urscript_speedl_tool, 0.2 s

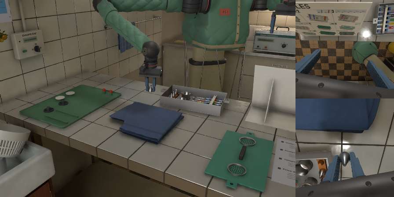R 13 498 1275, 0 100 0, -97 0 26, 24. L 627 192 1199, 0 100 0, -74 0 67, 110. Base. Camera 589, 0 40 92, 100 0 0

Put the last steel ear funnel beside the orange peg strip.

speedl(in_tool([-0.083, -0.217, 0.027, -0.02, 0.01, 0.39]), a=5) # right
rq_move(254) # right
speedl(in_tool([0.000, 0.000, 0.000, 0.00, 0.00, 0.00]), a=5) # left
rq_move(0) # left
set_base([0.000, 0.000, 0.00])
